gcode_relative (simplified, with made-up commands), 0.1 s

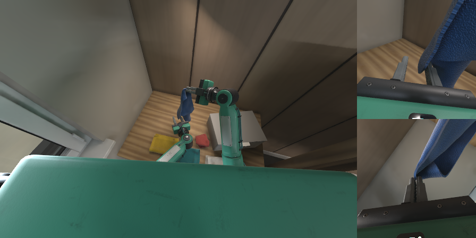R 584 -27 1257, 57 73 -38, -69 17 -71, 2. L 574 38 995, 92 34 -21, 35 -94 1, 36. Base. Head 3 58. Camera 124 3 1702, 53 3 -85, 5 -100 0

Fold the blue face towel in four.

T1 G91 G1 X0.0 Y0.0 Z0.0 A0.0 B0.0 C0.0 S0.0
